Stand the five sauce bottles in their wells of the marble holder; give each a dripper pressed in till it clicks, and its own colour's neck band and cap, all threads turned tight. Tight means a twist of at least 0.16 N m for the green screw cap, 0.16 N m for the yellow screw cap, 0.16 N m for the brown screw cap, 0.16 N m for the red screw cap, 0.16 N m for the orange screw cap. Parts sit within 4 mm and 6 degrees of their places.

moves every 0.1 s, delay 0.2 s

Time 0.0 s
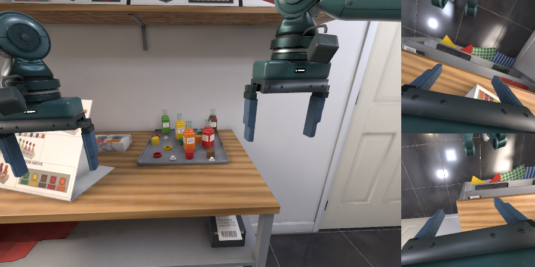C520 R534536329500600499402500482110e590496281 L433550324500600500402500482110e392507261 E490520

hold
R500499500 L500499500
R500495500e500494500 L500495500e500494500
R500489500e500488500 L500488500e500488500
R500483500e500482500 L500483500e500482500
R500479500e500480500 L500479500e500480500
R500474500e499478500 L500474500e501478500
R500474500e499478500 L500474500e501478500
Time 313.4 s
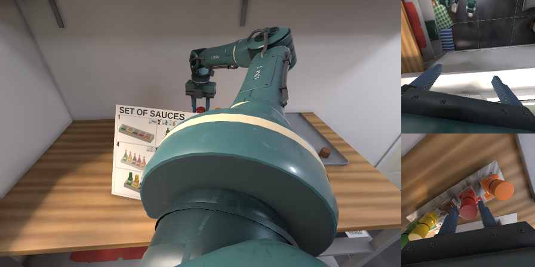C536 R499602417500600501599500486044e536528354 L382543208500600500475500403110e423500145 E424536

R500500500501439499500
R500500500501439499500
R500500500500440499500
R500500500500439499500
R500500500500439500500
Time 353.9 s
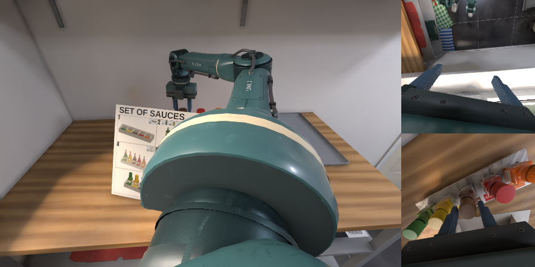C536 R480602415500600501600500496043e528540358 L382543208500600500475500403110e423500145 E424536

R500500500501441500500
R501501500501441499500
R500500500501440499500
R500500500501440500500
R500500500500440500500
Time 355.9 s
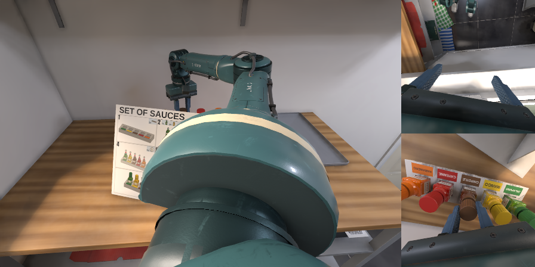C536 R480602415500600500414500450034e529542358 L382543208500600500475500403110e423500145 E424536

R500500500500550500490
R500500500499558500500
R500500500499560501500
R500500500499560501500
R501500500499559501500
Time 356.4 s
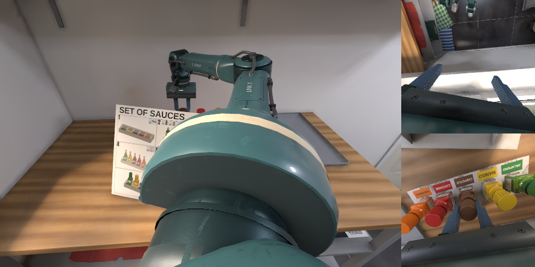C536 R480602415500600500400500507034e529541358 L382543208500600500475500403110e423500145 E424536

R500500500499560500500
R500500499499560500500
R500500499499560500500
R501500499499560501500
R500500499499560501500
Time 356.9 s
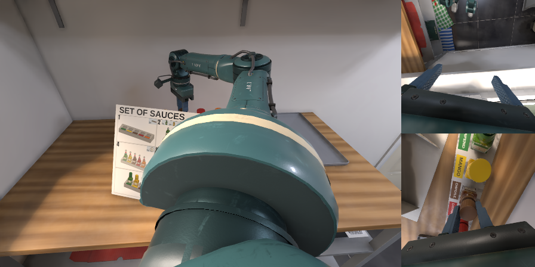C536 R480602415500600501458500591033e528541358 L382543208500600500475500403110e423500145 E424536

R500500499499560501500
R500501499499559501500
R500501499499560501500e500502501
R499501499499560501500
R499501499499560501500
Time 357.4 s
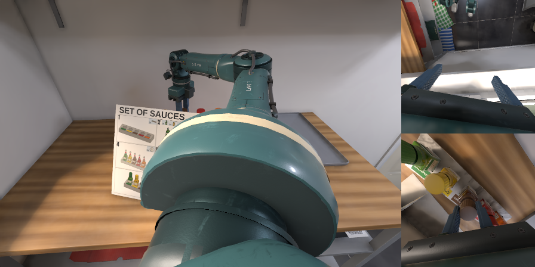C536 R480602415500600501559499581033e529540358 L382543208500600500475500403110e423500145 E424536

R499501499499560501500
R499501500499559501500
R499501500499559501500
R499501500499560501500
R500500500500561501500
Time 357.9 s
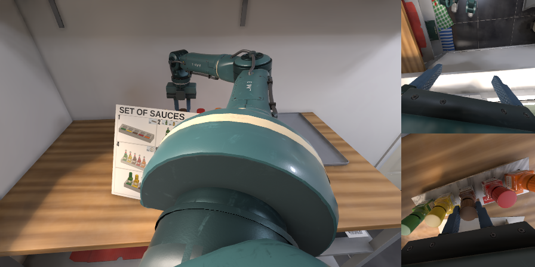C536 R480603415501600501599500488033e528541358 L382543208500600500475500403110e423500145 E424536

R500500500500560501500
R500500500500560501500e502502500
R499500501500559501500
R499500501500559501500
R500500501500556501500
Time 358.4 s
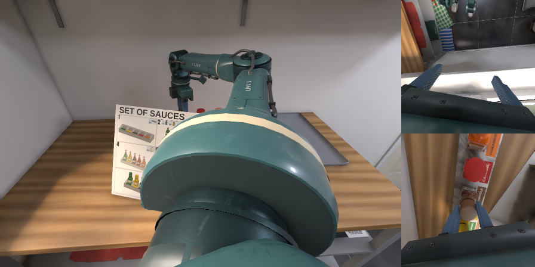C536 R480603415500600500537500407033e528541358 L382543208500600500475500403110e423500145 E424536

R500500500500548501500
R500500500500534501500
R500500500500518500500
hold
hold
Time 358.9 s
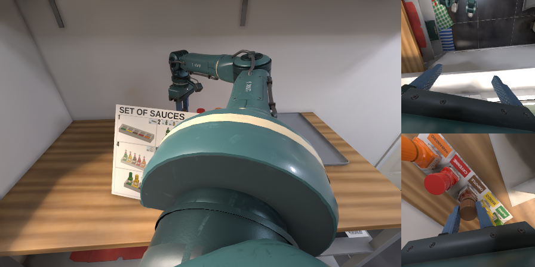C536 R480603415500600500452500413033e528541358 L382543208500600500475500403110e423500145 E424536

R500500500501500500511
hold
hold
hold
R500500501500498500500
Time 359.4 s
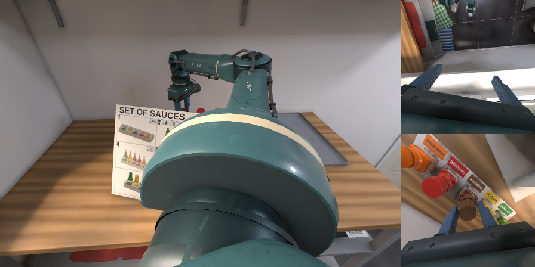C536 R480603415500600500447500415044e529541358 L382543208500600500475500403110e423500145 E424536

R500500500500480500500
R500500500500458500500
R500500500500444500500
R500500500501441499500
R499500500501440499500
